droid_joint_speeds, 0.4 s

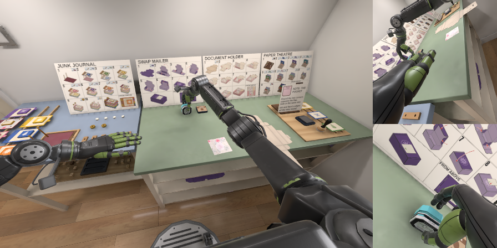R joints 69 11 -40 46 37 -65 14, 723 -150 860, 2 7 -100, 99 11 2, 55, tips 15 12 125, 24 82 126, 7 81 126, -10 41 62, -22 40 57. L joints 57 74 -65 118 112 -42 -43, 409 184 880, 11 -28 -95, -34 89 -30, 30, tips 56 -103 75, 27 -143 97, 4 -153 102, -18 -145 98, -40 -123 85. Torso joints 342. Base. Head -12 44. Camera 104 -16 1315, 70 -15 -70, -21 -98 0

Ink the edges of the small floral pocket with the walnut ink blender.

[-0.30, 0.47, 0.10, 1.27, -0.02, -0.69, 0.45, 0.41, 0.000, 0.000, 0.000, 0.000, 0.000, 0.000, 0.000, 0.000, 0.000, 0.000, 0.000, 0.004, -0.001, 0.000, 0.005, 0.00, 0.00, 0.00, 0.00, 0.00, 0.00, 0.00, 0.68, 0.000, 0.000, 0.000, 0.000, 0.000, 0.000, 0.000, 0.000, 0.000, 0.000, 0.000, 0.000, 0.000, 0.000, 0.000, 0.000, 0.000, 0.000, 0.000, 0.00, 0.00]
